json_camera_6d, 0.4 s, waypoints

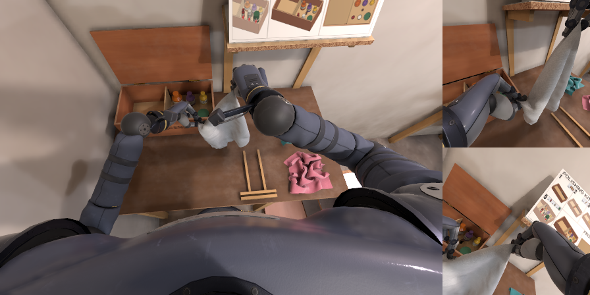R 45 -163 521, -8 -3 100, -18 -98 -4, 0, tips 16 45 125, 25 50 126, 6 50 125, -10 42 56, -22 41 51. L -80 -89 642, 60 34 72, -12 93 -34, 0, tips 15 -39 122, 24 -46 124, 6 -44 125, -10 -43 56, -22 -42 51. Base. Head -6 66. Camera 782, 0 -41 -91
{"right": {"position": [0.045, -0.163, 0.521], "rotation": [-0.980, 0.184, -0.076, -0.181, -0.982, -0.045], "gripper": 0.000, "thumb": [0.016, 0.045, 0.125], "index": [0.025, 0.050, 0.126], "middle": [0.006, 0.050, 0.125], "ring": [-0.010, 0.042, 0.056], "little": [-0.022, 0.041, 0.051]}, "left": {"position": [-0.080, -0.089, 0.642], "rotation": [0.789, -0.121, -0.603, -0.118, 0.932, -0.342], "gripper": 0.000, "thumb": [0.015, -0.039, 0.122], "index": [0.024, -0.046, 0.124], "middle": [0.006, -0.044, 0.125], "ring": [-0.010, -0.043, 0.056], "little": [-0.022, -0.042, 0.051]}, "base": [0.000, 0.000, 0.000], "head": [-0.100, 1.149]}

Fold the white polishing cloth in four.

{"right": {"position": [0.044, -0.166, 0.512], "rotation": [-0.984, 0.165, -0.069, -0.160, -0.984, -0.077], "gripper": 0.000, "thumb": [0.022, 0.093, 0.094], "index": [0.016, 0.026, 0.113], "middle": [0.004, 0.029, 0.110], "ring": [-0.010, 0.043, 0.056], "little": [-0.021, 0.041, 0.051]}, "left": {"position": [-0.070, -0.083, 0.651], "rotation": [0.736, -0.160, -0.658, -0.116, 0.928, -0.355], "gripper": 0.000, "thumb": [0.021, -0.076, 0.099], "index": [0.016, -0.026, 0.113], "middle": [0.003, -0.026, 0.111], "ring": [-0.010, -0.043, 0.056], "little": [-0.021, -0.041, 0.051]}, "base": [0.000, 0.000, 0.000], "head": [-0.100, 1.149]}
